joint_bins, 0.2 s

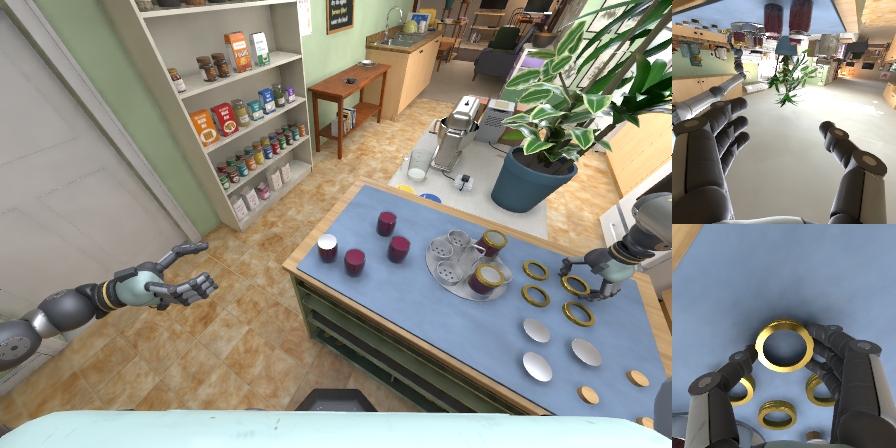R joints 86 58 -131 31 -62 35 -130, 463 -735 912, -1 -1 -100, -92 -39 2, 60, tips 0 -38 145, 23 34 146, 0 40 147, -23 31 146. L joints 79 105 -121 120 15 51 -30, 394 297 1117, 45 -89 -2, 90 45 1, 84, tips 0 52 145, 23 -49 147, 0 -50 147, -23 -49 147. Torso joints 818. Base. Camera 132 0 1544, 67 1 -74, 1 -100 0

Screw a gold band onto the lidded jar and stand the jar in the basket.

142 138 138 143 116 110 113 93 128 128 128 128 128 128 128 128 128 128 128 128 128 127 127 127 129 128 127 170 128 128 128 128 128 128 128 128 128 128 128 128 130 128 128 128
